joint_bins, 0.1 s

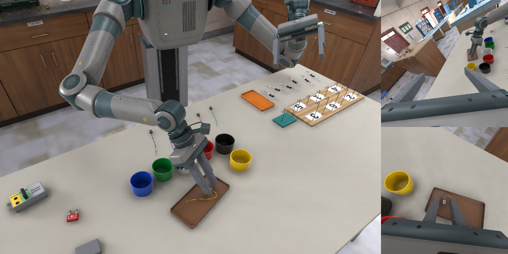R joints 63 34 -66 85 63 -64 -171, 780 -160 28, 42 31 -85, 60 -80 0, 32. L joints 36 39 -5 134 -121 80 -14, 622 220 306, 76 -53 -37, -65 -64 -42, 128. Torso joints 666. Camera 1225 -418 699, -70 30 -65, 39 92 0

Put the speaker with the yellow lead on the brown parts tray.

130 131 129 135 127 123 136 113 128 128 128 128 128 128 128 255 128
